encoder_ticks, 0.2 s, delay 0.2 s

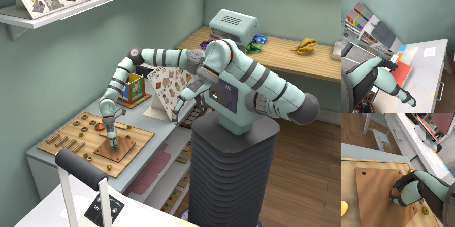R joints 82 65 -111 81 -42 37 100, 502 -289 36, -8 -5 -100, 44 89 -8, 18, tips 13 25 104, 20 55 105, 6 55 105. L joints 114 80 -65 97 131 -113 82, 471 261 512, 0 0 -100, -100 0 0, 81, tips 13 10 103, 18 -89 104, 3 -90 105. Torso joints 308. Base. Camera 952 886 1036, -46 -69 -55, -83 55 0
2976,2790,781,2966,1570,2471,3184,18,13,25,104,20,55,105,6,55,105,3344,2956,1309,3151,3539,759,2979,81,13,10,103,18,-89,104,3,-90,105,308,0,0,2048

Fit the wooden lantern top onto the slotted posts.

2985,2796,778,2973,1568,2474,3189,2,14,43,99,19,48,103,5,47,103,3345,2957,1309,3152,3539,759,2979,81,13,10,103,18,-89,104,3,-90,105,308,0,0,2048
